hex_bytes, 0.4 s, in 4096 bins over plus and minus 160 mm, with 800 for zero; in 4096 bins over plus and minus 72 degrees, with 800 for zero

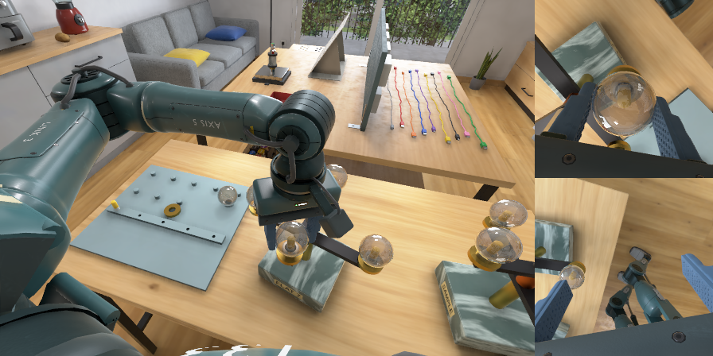R 530 210 -24, 0 100 -1, 18 -1 -98, 110. L 39 356 250, 0 100 0, -98 0 -21, 56. Base. Head 28 42. Camera 581, 0 67 74, 100 0 0

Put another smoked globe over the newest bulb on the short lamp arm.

8008008008008008000007FE7EF7F77FA800D1E8AD800800800800800
